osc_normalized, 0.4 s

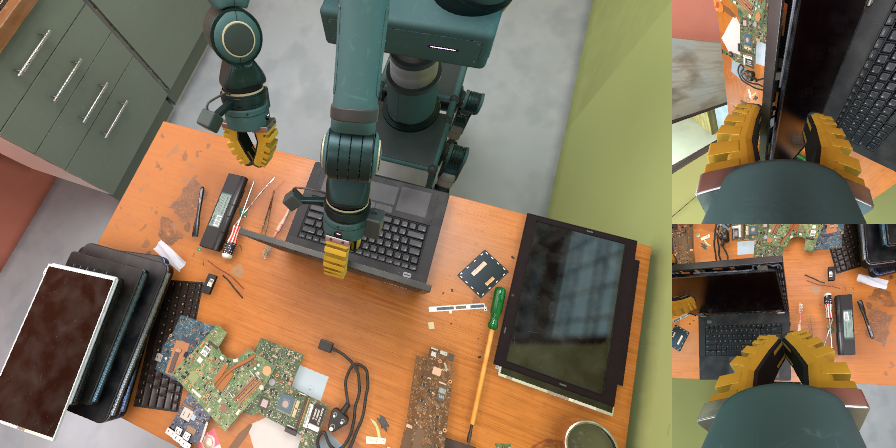R 580 -142 1057, 53 7 -85, 13 -99 0, 0. L 687 51 1000, 53 1 -85, -85 -2 -53, 46. Camera 793 172 1590, -25 -24 -94, -34 93 -15

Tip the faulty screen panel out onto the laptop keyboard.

[0.000, 0.000, 0.000, 0.000, 0.000, 0.000, 1.00, -0.172, -0.001, 0.010, -0.007, -0.070, 0.008, 0.02]
